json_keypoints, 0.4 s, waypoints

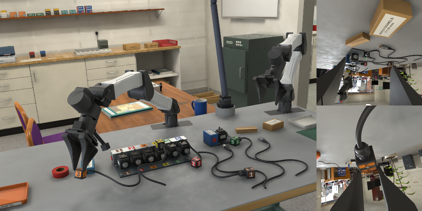R 573 -707 92, 67 -37 -64, 48 88 -1, 29. L 218 119 114, 41 -59 -70, 87 48 10, 75. Camera 1514 -615 551, -94 17 -29, 19 98 -6
{"right": {"points": [493.1, -661.9, 169.8, 561.6, -728.0, 92.7, 584.9, -685.4, 92.2]}, "left": {"points": [169.6, 189.3, 197.9, 259.8, 141.8, 118.7, 177.1, 96.1, 109.0]}}

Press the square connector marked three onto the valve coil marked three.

{"right": {"points": [480.1, -653.6, 247.1, 561.6, -722.5, 189.2, 579.2, -690.0, 187.1]}, "left": {"points": [169.7, 189.3, 197.9, 259.9, 141.9, 118.7, 177.2, 96.1, 109.0]}}
